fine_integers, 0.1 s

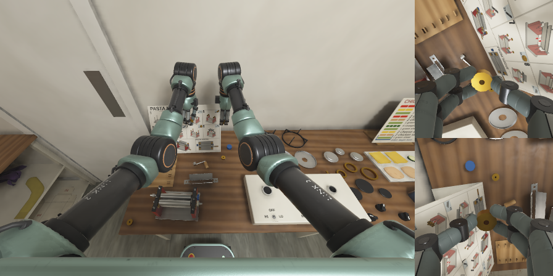R 664 -82 281, -1 0 -100, -100 5 1, 15, tips 0 -16 145, 12 15 146, -12 18 147. L 663 78 282, 0 1 -100, 89 -46 0, 14, tips 0 16 145, 12 -17 146, -12 -15 146. Base. Head 0 49. Camera 142 -4 756, 65 0 -76, 0 -100 0
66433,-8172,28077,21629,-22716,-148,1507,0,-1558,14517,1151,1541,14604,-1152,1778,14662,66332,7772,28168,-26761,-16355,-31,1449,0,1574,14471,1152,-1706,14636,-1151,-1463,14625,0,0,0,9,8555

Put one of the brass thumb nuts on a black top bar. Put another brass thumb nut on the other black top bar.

66070,-8024,28400,21617,-22719,5,35,0,136,13731,1151,260,14105,-1151,127,14057,65945,8000,28406,-26806,-16374,-64,34,0,-778,13317,1151,472,13652,-1151,380,13755,-4021,2344,-54,24,8550
